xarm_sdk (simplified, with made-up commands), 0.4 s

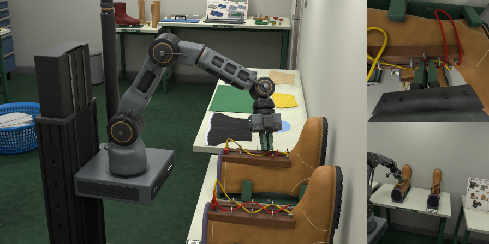R 556 -43 172, 19 -48 -86, 93 36 1, 6. Base. Camera 668 -1458 799, -25 90 -36, 96 26 0
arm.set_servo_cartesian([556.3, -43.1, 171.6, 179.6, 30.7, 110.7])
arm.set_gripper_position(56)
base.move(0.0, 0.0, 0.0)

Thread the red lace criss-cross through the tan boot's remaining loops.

arm.set_servo_cartesian([555.1, -28.5, 188.3, 179.7, 30.8, 119.0])
arm.set_gripper_position(0)
